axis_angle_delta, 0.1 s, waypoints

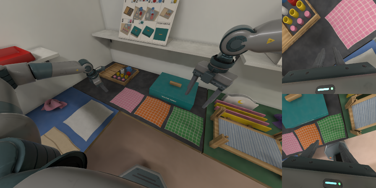R 510 -135 1031, 0 4 -100, -63 -78 -3, 87. L 608 499 835, 28 -8 -96, -64 -76 -13, 35. Base. Head 18 45. Camera 132 27 1375, 67 22 -71, 31 -95 0

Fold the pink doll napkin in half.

right position: 3.5 6.3 -3.9; rotation: 0.16 0.00 -0.99 9.6; gripper: 7.5
left position: 2.1 -2.1 -0.3; rotation: 0.20 0.23 -0.95 12.7
base: 0.0 0.0 0.0
head: 0.8 -0.1
